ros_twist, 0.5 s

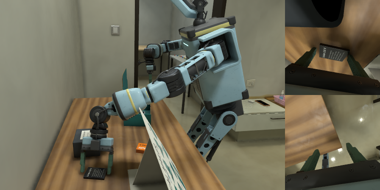R 342 -258 912, -7 1 -100, 0 -100 -1, 79. L 556 634 796, 3 44 -90, -100 5 0, 92. Base. Camera 375 1302 1333, 1 -95 -33, -100 -2 2

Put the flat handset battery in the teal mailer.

right_twist: {linear: {x: 0.000, y: 0.000, z: 0.000}, angular: {x: 0.00, y: 0.00, z: 0.00}}
right_gripper: {position: 0.079}
left_twist: {linear: {x: 0.000, y: 0.000, z: 0.000}, angular: {x: 0.00, y: 0.00, z: 0.00}}
left_gripper: {position: 0.086}
cmd_vel: {linear: {x: 0.000, y: 0.000}, angular: {z: 0.000}}
